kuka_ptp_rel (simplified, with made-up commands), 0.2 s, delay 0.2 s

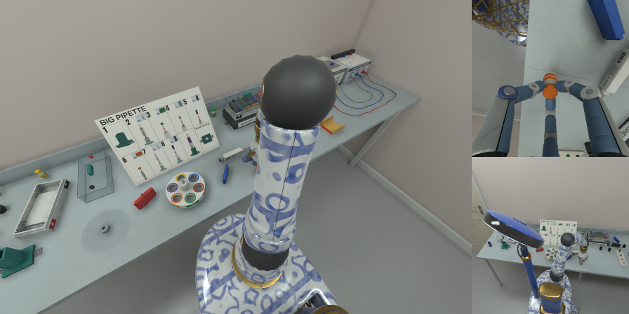R joints 38 13 2 128 -1 39 -18, 339 -206 880, 1 -1 -100, 95 -30 1, 20, tips 0 -18 146, 15 9 146, -16 10 146. Torso joints 478. Base. Camera 5 112 1496, 53 -32 -78, -52 -86 0

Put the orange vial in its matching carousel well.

PTP_REL {A1 -1.99, A2 -5.81, A3 1.82, A4 0.70, A5 0.37, A6 5.38, A7 -2.71}
GRIP(5.1)
SET_thumb({thumb_x 0.0, thumb_y 1.5, thumb_z -1.4})
SET_index({index_x -1.1, index_y -0.9, index_z -1.0})
SET_middle({middle_x 1.5, middle_y -0.5, middle_z -1.0})
